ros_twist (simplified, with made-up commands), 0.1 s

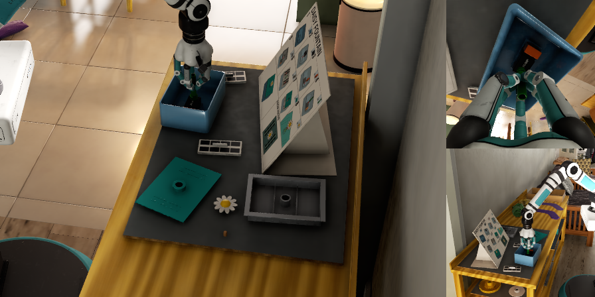R 574 265 103, -2 1 -100, -75 66 2, 9, tips 0 -10 147, 11 -4 147, 8 12 147, -8 11 147, -11 -3 146. Base. Camera 588 -1390 1338, 3 75 -67, 100 -4 0

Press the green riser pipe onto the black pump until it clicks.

twist: {linear: {x: -0.001, y: 0.000, z: -0.027}, angular: {x: 0.00, y: 0.00, z: 0.00}}
gripper: {position: 0.015}
thumb: {thumb_x: 0.000, thumb_y: 0.010, thumb_z: -0.010}
index: {index_x: -0.010, index_y: 0.000, index_z: -0.015}
middle: {middle_x: -0.005, middle_y: -0.010, middle_z: -0.015}
ring: {ring_x: 0.010, ring_y: -0.010, ring_z: -0.020}
little: {little_x: 0.015, little_y: 0.005, little_z: -0.015}
cmd_vel: {linear: {x: 0.000, y: 0.000}, angular: {z: 0.00}}
